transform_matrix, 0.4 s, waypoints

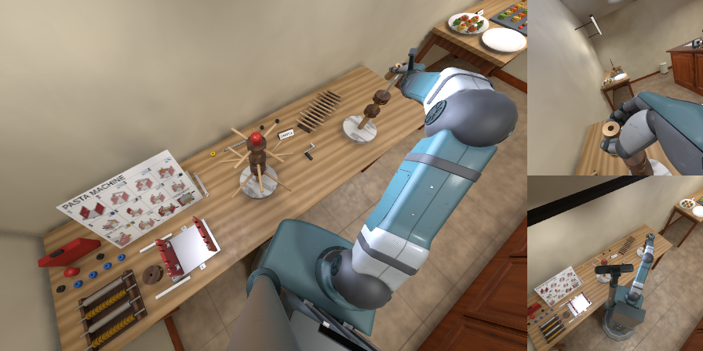R 858 35 1263, 67 58 -46, 63 -77 -4, 21, tips 15 27 124, 24 61 125, 6 65 125. Base. Camera -5 200 1737, 38 19 -90, 45 -89 0
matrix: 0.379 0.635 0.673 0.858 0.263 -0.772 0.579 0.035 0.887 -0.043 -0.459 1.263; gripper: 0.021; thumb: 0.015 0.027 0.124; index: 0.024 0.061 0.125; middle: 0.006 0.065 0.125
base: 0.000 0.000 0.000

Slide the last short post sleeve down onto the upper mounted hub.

matrix: 0.392 0.627 0.674 0.899 0.312 -0.779 0.544 0.004 0.866 -0.003 -0.501 1.281; gripper: 0.007; thumb: 0.016 0.037 0.122; index: 0.023 0.057 0.123; middle: 0.006 0.059 0.123
